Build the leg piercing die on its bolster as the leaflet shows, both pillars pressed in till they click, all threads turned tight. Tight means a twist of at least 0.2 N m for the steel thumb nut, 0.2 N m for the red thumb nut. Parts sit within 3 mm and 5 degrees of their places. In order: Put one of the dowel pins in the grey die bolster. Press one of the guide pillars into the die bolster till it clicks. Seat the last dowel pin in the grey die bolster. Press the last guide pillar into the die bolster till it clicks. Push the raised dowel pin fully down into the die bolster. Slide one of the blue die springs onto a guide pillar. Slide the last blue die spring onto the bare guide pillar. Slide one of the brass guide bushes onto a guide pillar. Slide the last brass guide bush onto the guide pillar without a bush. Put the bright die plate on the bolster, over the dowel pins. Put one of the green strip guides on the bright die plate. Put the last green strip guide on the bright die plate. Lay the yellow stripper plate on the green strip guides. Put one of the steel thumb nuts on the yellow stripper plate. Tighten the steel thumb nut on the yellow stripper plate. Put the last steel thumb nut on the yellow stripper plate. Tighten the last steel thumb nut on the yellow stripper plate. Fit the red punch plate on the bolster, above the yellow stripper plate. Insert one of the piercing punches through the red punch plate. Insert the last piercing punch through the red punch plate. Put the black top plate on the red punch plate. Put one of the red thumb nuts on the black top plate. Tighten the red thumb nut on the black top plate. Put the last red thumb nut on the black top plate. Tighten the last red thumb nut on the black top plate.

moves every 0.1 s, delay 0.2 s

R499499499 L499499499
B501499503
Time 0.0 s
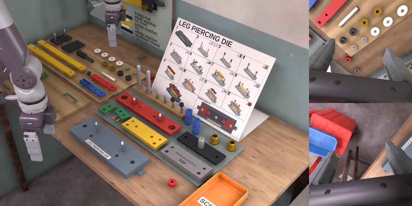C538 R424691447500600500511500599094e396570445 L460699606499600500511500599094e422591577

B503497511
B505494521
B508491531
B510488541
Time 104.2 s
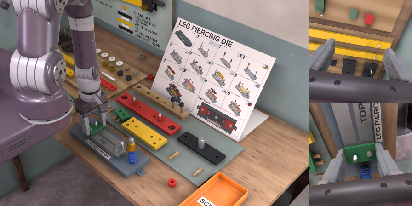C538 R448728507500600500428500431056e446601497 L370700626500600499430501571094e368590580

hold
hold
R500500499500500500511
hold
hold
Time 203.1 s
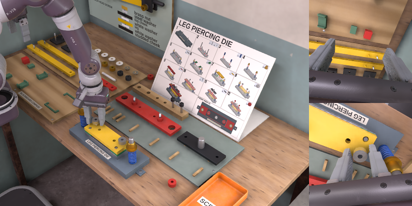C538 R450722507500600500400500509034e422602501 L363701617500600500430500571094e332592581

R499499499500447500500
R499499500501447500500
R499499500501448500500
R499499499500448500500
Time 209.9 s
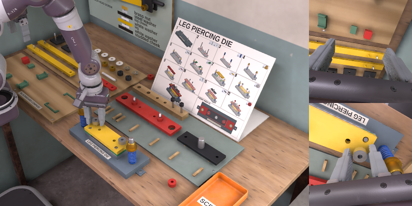C538 R450722507500600500400500509034e422602501 L363701617500600500430500571094e332592581

R500499499501448500500
R499499500500448500500
R499499500500447500500
R499499500500447500500
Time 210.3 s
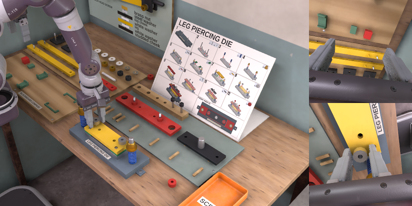C538 R450722507500600500424500435034e422602501 L363701617500600500430500571094e332592581

R499499499500452500500
R499499499501470500500
hold
R500499500500499500500
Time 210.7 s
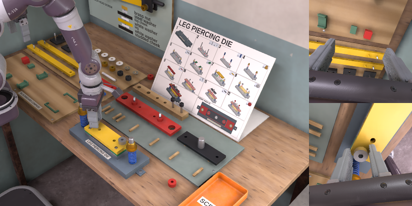C538 R450722508500600499493499400034e422602501 L363701617500600500430500571094e332592581

hold
R499499500
R499499500500502500466
R499499499500512500500
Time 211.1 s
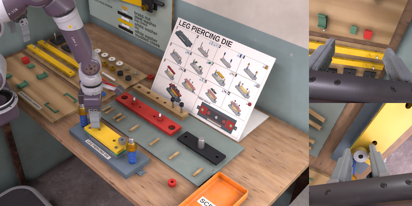C538 R450722508500600500502500400034e422602501 L363701617500600500430500571094e332592581

R499500500500524499500
R499500500500537499500
R499500500500547500500
R499500500500552500500
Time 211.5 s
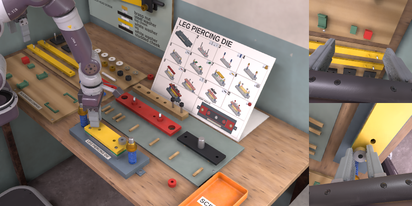C538 R450722507500600500483500401024e422602501 L363701617500600500430500571094e332592581

R499500500500553500500
R499500500500553500500
R499500500499552500500
R499500500499552500500
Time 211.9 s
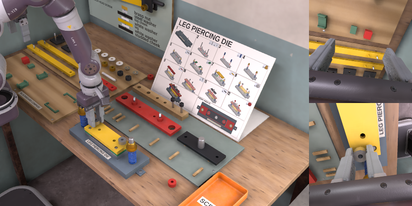C538 R450722507500600500420500440024e422602501 L363701617500600500430500571094e332592581

R499500500500553500500
R498500500500553500500
R498500500500552500500
R498500500500552500500
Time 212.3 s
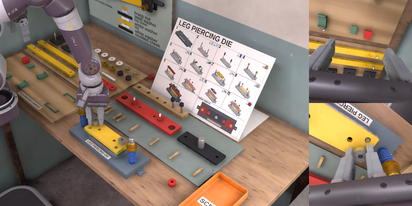C538 R450722507500600500401500517024e422602501 L363701617500600500430500571094e332592581

R498499500500553500500
R498499500500553500500
R498500500500553500500
R498500500500552500500
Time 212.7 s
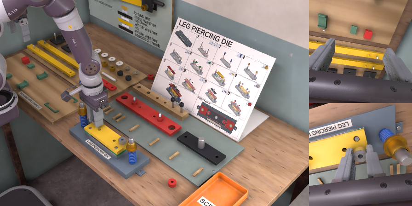C538 R450722507500600500444500583024e422602501 L363701617500600500430500571094e332592581

R498500500499552500500
R498500500499553500500
R498500500500553500500
R498499500500553500500
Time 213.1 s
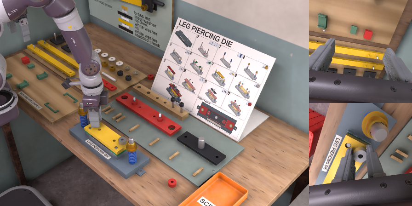C538 R450722507500600500520500598024e422602501 L363701617500600500430500571094e332592581

R498500500499553500500
R498499500499552500500
R498499500500552500500
R498499500500553500500
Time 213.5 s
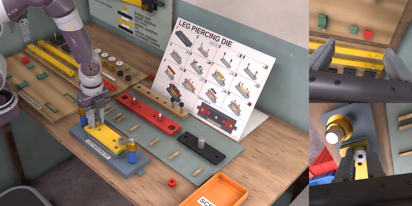C538 R450722507500600500585500553024e422602501 L363701617500600500430500571094e332592581

R498499501500553500500
R498499501500553500500
R499499500499552500500
R499499500499552500500
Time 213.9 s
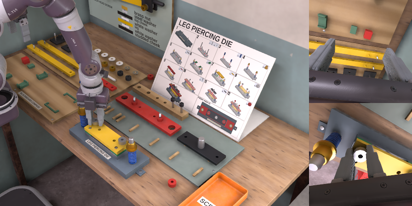C538 R450722507500600500597500475024e422602501 L363701617500600500430500571094e332592581

R499499500500549499500
R499499500500531499500
hold
hold
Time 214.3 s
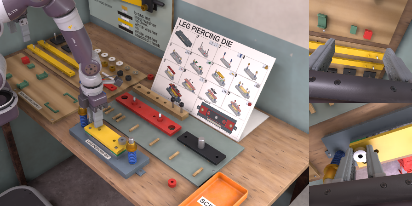C538 R450722507500600500551500414024e422602501 L363701617500600500430500571094e332592581

hold
R499499500500488500510
R499499500500475500500
R499499500500462500500
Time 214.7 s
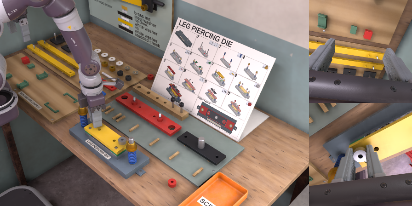C538 R450722507500600500543500410024e422602501 L363701617500600500430500571094e332592581

R499499500500452500500
R499500500500449500500
R499500500500448500500
R499499499501447500500
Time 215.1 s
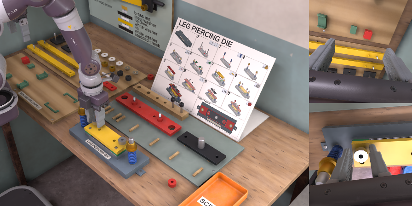C538 R450722508500600500584500445034e422602501 L363701617500600500430500571094e332592581

R499499499501447500500
R499499499500448500500
R499499500500448500500
R500499500500447500500
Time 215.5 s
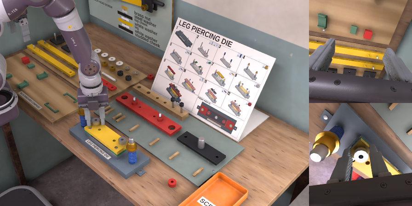C538 R450723507500600500597500523034e422602501 L363701617500600500430500571094e332592581

R500499500500447500500
R499499500500448501500
R499499499500448501500
R499499499501447500500
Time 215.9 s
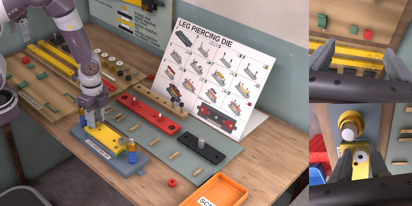C538 R450722508500600500551500586034e422602501 L363701617500600500430500571094e332592581

R499500500501448500500
R499500500500448500500
R499499499500447500500
R499499499500447500500
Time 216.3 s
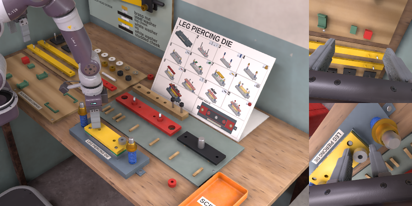C538 R450723508500600500474500596034e423602501 L363701617500600500430500571094e332592581

R499499500500448500500
R499499500500448500500
R499499499500447500500
R499499499500447500500
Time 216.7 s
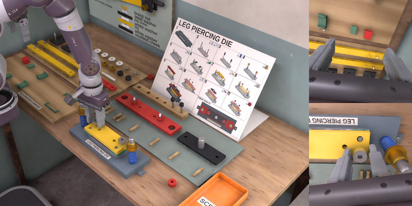C538 R450723508500600500412500548034e423602501 L363701617500600500430500571094e332592581

R500499500501448500500
R500499500501448500500
R499499499500448500500
R499499499500447500500
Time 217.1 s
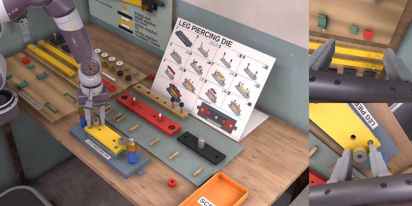C538 R450722508500600500405500469034e423602501 L363701617500600500430500571094e332592581

R499499500500447500500
R499499500501448500500
R499500500501451500500
R499500499500470500500
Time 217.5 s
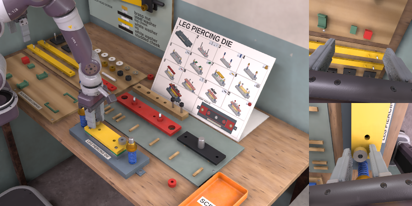C538 R450722507500600500457499410034e423602501 L363701617500600500430500571094e332592581

R499499499500490500500
hold
hold
R500499500500512499465
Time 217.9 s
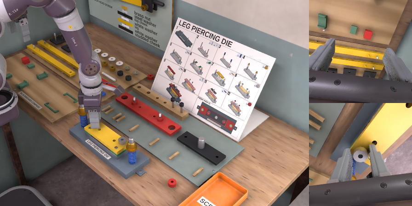C538 R450723507500600500502500400034e423602501 L363701617500600500430500571094e332592581

R500499500500525499500
R499499500500538500500
R499499500500548500500
R499499500500552500500
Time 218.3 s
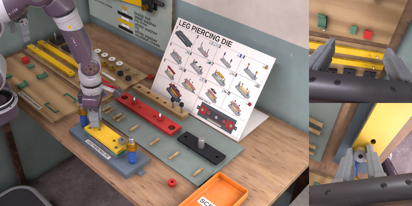C538 R450723507500600500484500401025e423602501 L363701617500600500430500571094e332592581

R499499500500553500500
R499499500500553500500
R499499500499552500500
R499499500499552500500
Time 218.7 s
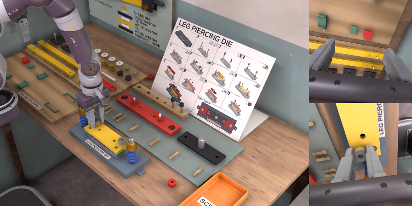C538 R450723507500600500420500440024e423602501 L363701617500600500430500571094e332592581

R499499500500553500500
R498499500500553500500
R498499500500552500500
R498499500500552500500
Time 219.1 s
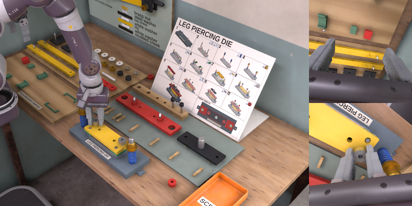C538 R450723508500600500401500517024e423602501 L363701617500600500430500571094e332592581

R498499500500553500500
R498499500499553500500
R498499500499553500500
R498499500500553500500
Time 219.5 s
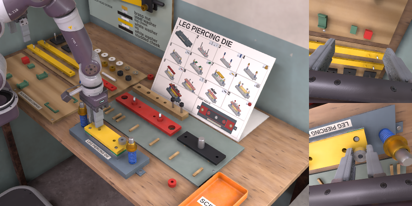C538 R450723507500600500444500583024e423602501 L363701617500600500430500571094e332592581

R498499500500552500500
R498499500499552500500
R498499500499553500500
R498499500499553500500
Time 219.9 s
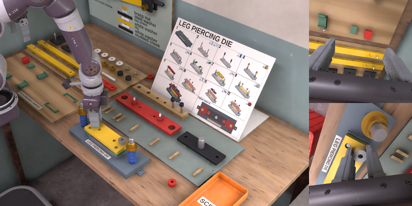C538 R450723507500600500521500598024e423602501 L363701617500600500430500571094e332592581

R498499500500553500500
R498499500500553500500
R498499500500552500500
R498499501499552500500
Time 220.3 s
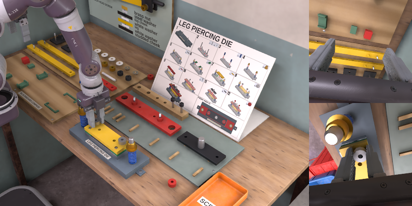C538 R450723507500600500585500552024e423602501 L363701617500600500430500571094e332592581

R498499501499553500500
R498499501500553500500
R499499501500553499500
R499499500500553499500
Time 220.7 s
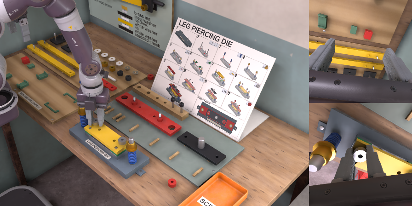C538 R450723507500600500597500475024e423602501 L363701617500600500430500571094e332592581

R499499500500549499500
R499499500500530500500
R499499500500510500500
hold
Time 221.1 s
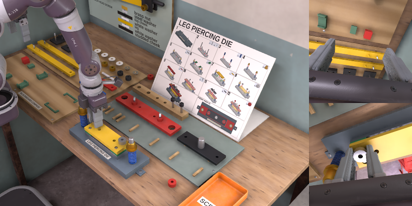C538 R450723507500600500550500414024e423602501 L363701617500600500430500571094e332592581

hold
R499499500500488500510
R499499500500475500500
R499499500500463500500
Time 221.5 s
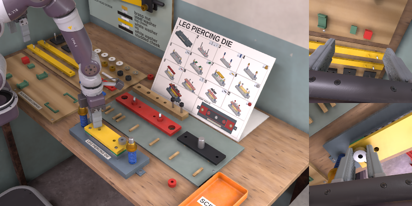C538 R450723507500600500542500409024e423602501 L363701617500600500430500571094e332592581

R499499500500453500500
R499499500500449500500
R499500500501448500500
R499500499501448500500
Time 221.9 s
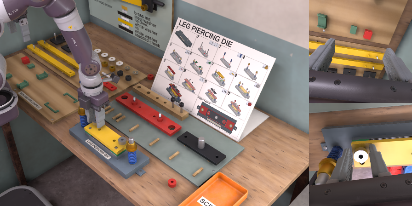C538 R450723508500600500583500444034e423602501 L363701617500600500430500571094e332592581

R499499499500449500500
R499499500500449500500
R499499500500448500500
R499499499500448500500
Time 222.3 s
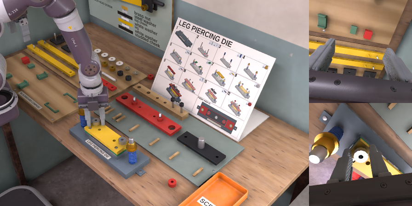C538 R450723507500600500598500520034e423602501 L363701617500600500430500571094e332592581

R499499499500448500500
R499499500500449501500
R499499500500449501500
R500499500501448500500
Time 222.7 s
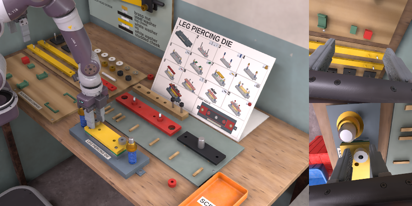C538 R450723507500600500554500584034e423602501 L363701617500600500430500571094e332592581

R500499499501448500500
R499499499500449500500
R499499500500448500500
R499499500500448500500
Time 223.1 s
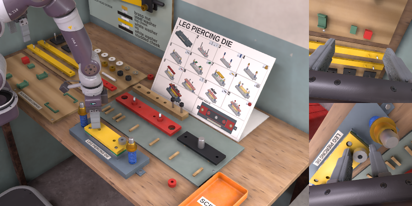C538 R450723507500600500478500598034e423602501 L363701617500600500430500571094e332592581

R499500500500448500500
R499500499500449500500
R500499499500449500500
R499499500500448500500
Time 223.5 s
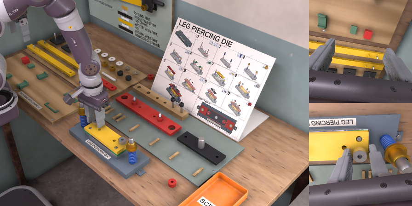C538 R450723508500600500415500553034e423602501 L363701617500600500430500571094e332592581

R499499500501448500500
R499499499501448500500
R499499499500449500500
R499499500500449500500
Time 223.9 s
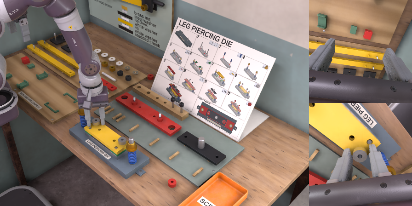C538 R450723508500600500403500476034e423602501 L363701617500600500430500571094e332592581

R500499500500448500500
R500499500500448500500
R499499499501452500500
R499499499501471500500
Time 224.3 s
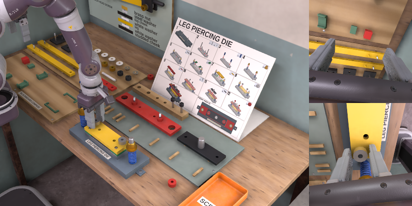C538 R450723508500600500449500414034e423602501 L363701617500600500430500571094e332592581

R499499500500490500500
hold
hold
R499499499500512499465
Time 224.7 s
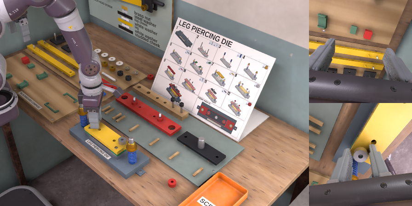C538 R450723508500600500493500400034e423602501 L363701617500600500430500571094e332592581

R499499499500525499500
R499500499500538500500
R499500500500549500500
R499500500500553500500
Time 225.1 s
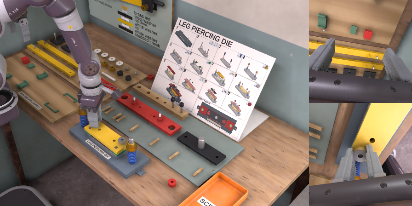C538 R450723507500600500475500403024e423602501 L363701617500600500430500571094e332592581

R499500499500554500500
R499500499500554500500
R499499499500554500500
R499499499499554500500
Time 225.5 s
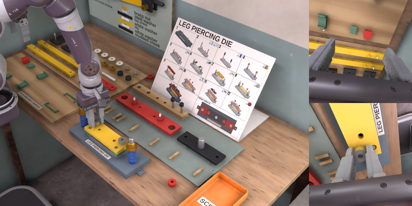C538 R450723508500600500414500449023e423602501 L363701617500600500430500571094e332592581

R499499499499553500500
R498500499500553500500
R498500499500554500500
R498500499500554500500
